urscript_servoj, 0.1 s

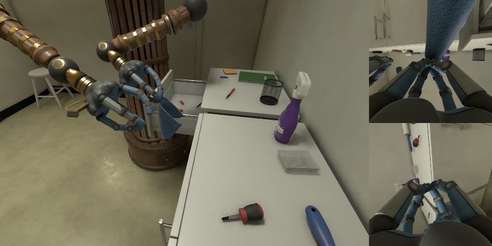R joints 78 82 -123 103 14 2 -78, 735 -372 899, 73 50 -47, -68 39 -62, 0, tips 0 -6 176, 14 1 180, -1 10 178, -42 0 179. L joints -23 71 -105 78 25 -112 82, 618 -251 900, 81 34 -47, -58 52 -63, 1, tips 0 8 180, 9 -1 182, -1 -12 180, -12 -6 178. Torso joints 353. Camera 1188 -504 1223, -67 45 -59, 56 83 -1
servoj([1.3605, 1.4380, -2.1414, 1.8058, 0.2504, 0.0406, -1.3553]) # right
rq_move(255) # right
set_thumb([0.000, -0.006, 0.176]) # right
set_index([0.014, 0.001, 0.180]) # right
set_middle([-0.001, 0.010, 0.178]) # right
set_ring([-0.042, 0.000, 0.179]) # right
servoj([-0.3957, 1.2408, -1.8339, 1.3612, 0.4437, -1.9540, 1.4313]) # left
rq_move(254) # left
set_thumb([0.000, 0.008, 0.180]) # left
set_index([0.009, -0.001, 0.182]) # left
set_middle([-0.001, -0.012, 0.180]) # left
set_ring([-0.012, -0.006, 0.178]) # left
set_torso([0.353])

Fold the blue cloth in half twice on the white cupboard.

set_index([0.005, 0.000, 0.175]) # right
set_middle([0.000, 0.005, 0.176]) # right
rq_move(255) # left
set_thumb([0.000, -0.027, 0.154]) # left
set_index([-0.040, 0.000, 0.139]) # left
set_middle([0.000, 0.034, 0.140]) # left
set_ring([0.029, 0.000, 0.144]) # left
